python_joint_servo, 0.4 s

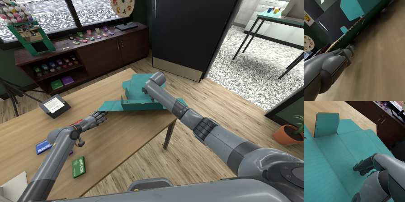R joints 40 12 -36 69 23 -66 21, 670 -46 37, -12 -5 -99, 94 33 -13, 96, tips 17 -13 122, 29 104 124, 6 107 124, -18 107 121. L joints -16 33 -5 111 52 -43 -27, 489 298 -14, 21 -13 -97, -85 46 -25, 28, tips 58 -103 74, 33 -143 97, 6 -153 101, -22 -144 97. Torso joints 692. Base. Head -6 50. Camera 126 -7 641, 63 -6 -77, -10 -100 0
right.servo_j([0.707, 0.213, -0.632, 1.200, 0.400, -1.160, 0.375])
right.gripper.move(0.096)
right.move_thumb(0.017, -0.013, 0.122)
right.move_index(0.029, 0.104, 0.124)
right.move_middle(0.006, 0.107, 0.124)
right.move_ring(-0.018, 0.107, 0.121)
left.servo_j([-0.274, 0.573, -0.083, 1.937, 0.914, -0.743, -0.478])
left.gripper.move(0.028)
left.move_thumb(0.058, -0.103, 0.074)
left.move_index(0.033, -0.143, 0.097)
left.move_middle(0.006, -0.153, 0.101)
left.move_ring(-0.022, -0.144, 0.097)
torso.move(0.692)
base.move(0.000, 0.000, 0.000)
head.move(-0.098, 0.880)

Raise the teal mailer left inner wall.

right.servo_j([0.708, 0.213, -0.631, 1.200, 0.400, -1.161, 0.375])
right.move_index(0.029, 0.105, 0.124)
left.servo_j([-0.283, 0.574, -0.079, 1.947, 0.915, -0.743, -0.477])
left.move_thumb(0.059, -0.103, 0.074)
left.move_index(0.033, -0.142, 0.097)
left.move_ring(-0.022, -0.145, 0.097)
